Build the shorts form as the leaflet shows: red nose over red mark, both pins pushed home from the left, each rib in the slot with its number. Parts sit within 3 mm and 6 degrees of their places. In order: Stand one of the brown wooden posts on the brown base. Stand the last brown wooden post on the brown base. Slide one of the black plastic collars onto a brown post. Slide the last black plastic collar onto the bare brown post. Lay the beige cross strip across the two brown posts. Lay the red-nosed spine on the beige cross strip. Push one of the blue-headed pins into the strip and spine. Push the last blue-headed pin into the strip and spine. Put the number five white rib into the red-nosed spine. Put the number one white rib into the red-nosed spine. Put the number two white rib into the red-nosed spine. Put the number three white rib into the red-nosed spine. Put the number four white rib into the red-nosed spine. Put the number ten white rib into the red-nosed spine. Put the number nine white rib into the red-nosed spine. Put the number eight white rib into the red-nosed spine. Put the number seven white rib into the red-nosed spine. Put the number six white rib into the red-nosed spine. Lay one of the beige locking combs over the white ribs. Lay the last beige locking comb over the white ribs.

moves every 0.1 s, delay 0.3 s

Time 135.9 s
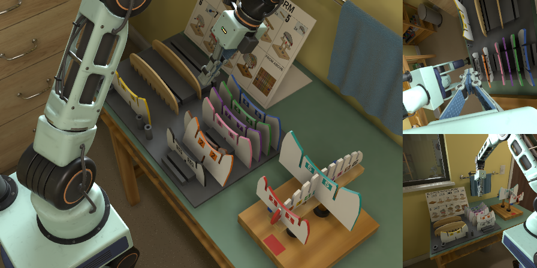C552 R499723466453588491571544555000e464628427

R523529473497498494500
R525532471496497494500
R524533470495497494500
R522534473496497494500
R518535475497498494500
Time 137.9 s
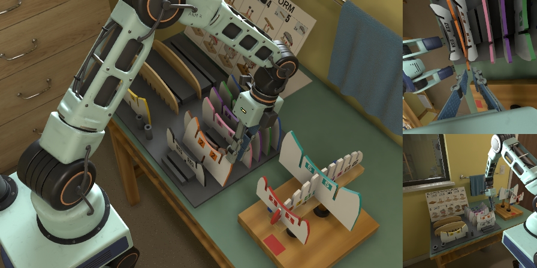C552 R516765440470593479574537556016e476640433

R497508498
R498505498
hold
hold
R500500500500500500484
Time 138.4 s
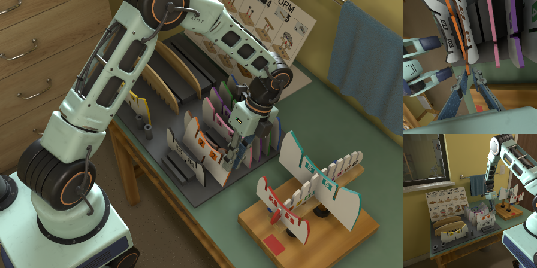C552 R514771438470593479574537556016e478642435

hold
hold
hold
hold
hold
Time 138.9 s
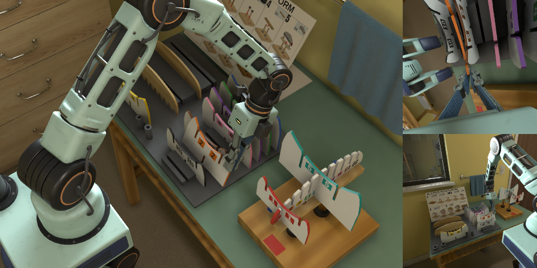C552 R514771438470593479574537556005e478642435

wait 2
R502496501
R503493502
R504490503
R504487503
R504486503
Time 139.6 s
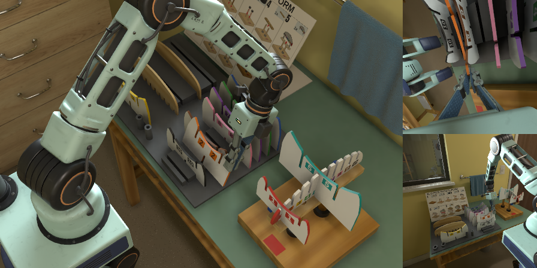C552 R514771438470593479574537556005e478642435

R504487504
R504489503
R504492502
R502495501
hold
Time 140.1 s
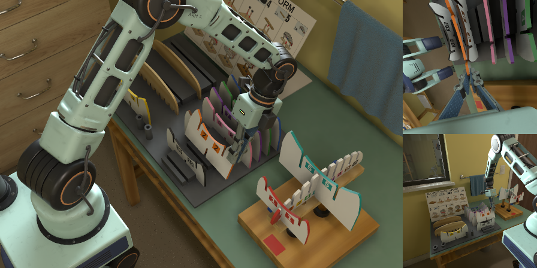C552 R516764440470593479574537556005e476640433

R501500500
hold
R501500500
R502496501
R503490502
R504483503
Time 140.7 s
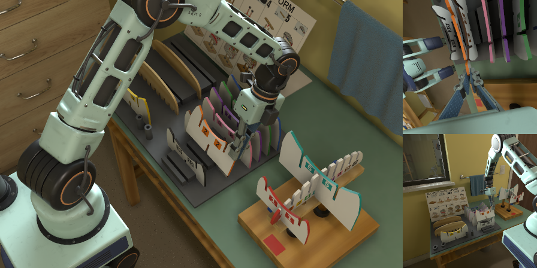C552 R517762440469593479574537556005e476639433

R505478504
R507468504
R509459503500500500500
R511453498500500499500
R513450492501500499500
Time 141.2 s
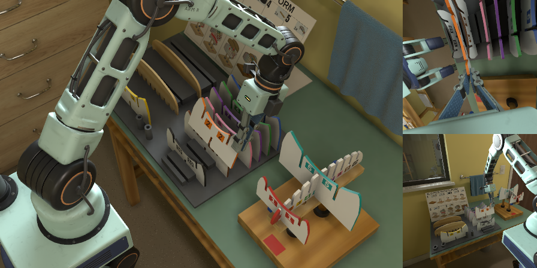C552 R519754442470593479574537556005e474637431

R517451483502500498500
R519455475502500497500
R520463467503500497500
R521468461503500496500
R521474457504500495500
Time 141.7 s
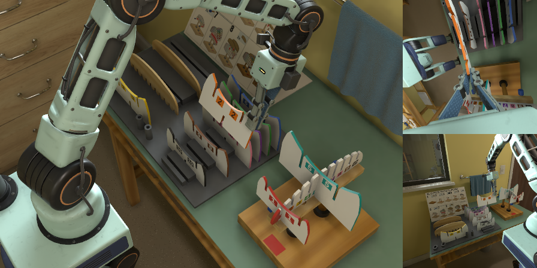C552 R527728437473595481575533557005e470629423

R521478455504500494500
R521480453504500494500
R521480453503500494500
R522480453503500494500
R521481454504499495500
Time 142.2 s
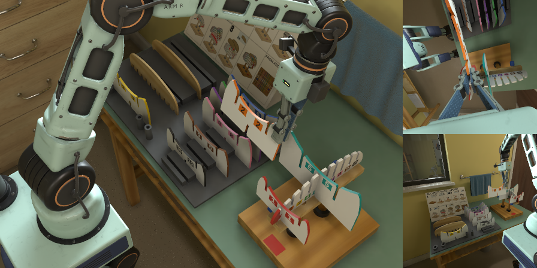C552 R539712415482598488578521559005e468621410

R521481454504499495500
R521484454503500494500
R518495461503501495500
R515506468502500496500
R511518478502500497500
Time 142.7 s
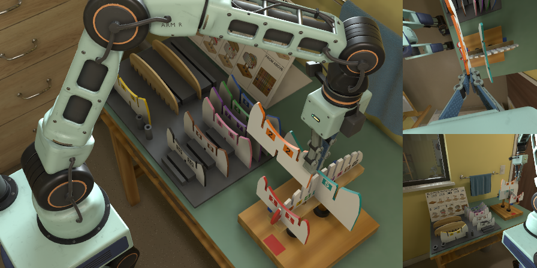C552 R551702390492600496579509561005e469619399

R506525487501500498500
R502523494
R500516498500500499500
hold
R500502500
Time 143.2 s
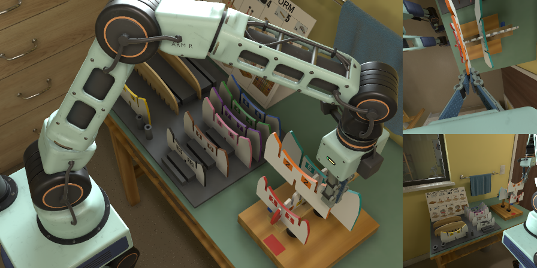C552 R557709377498600500579502561005e474621395

hold
hold
R500503500
R500508500
R500510500
R499510500
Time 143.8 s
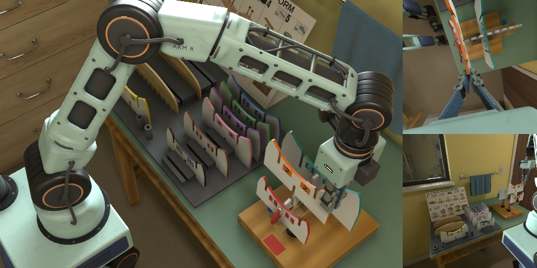C552 R557712376499600500580501561005e475621395

R499511500
R500512500
R500516500
R500519500
R500517500
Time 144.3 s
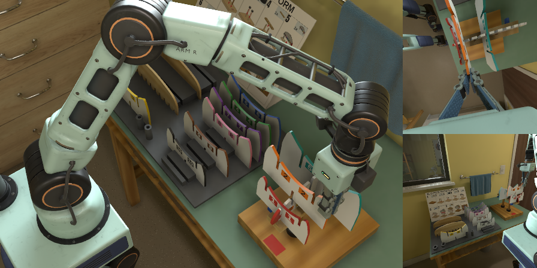C552 R557718376499600500580501561005e476622395

R500514499
R500513500
R500514500
R500513500
R500512500
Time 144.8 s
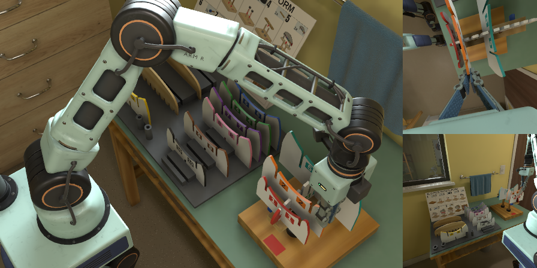C552 R557727376498600500580501561005e479624396

R500507500
hold
hold
hold
R500500500500500500510
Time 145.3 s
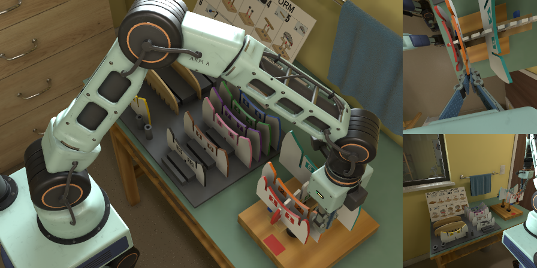C552 R557733376498600500580501561005e481626396

R500500500500500500504
R500497500
R500491500
R500483500
R500475501
R500468502
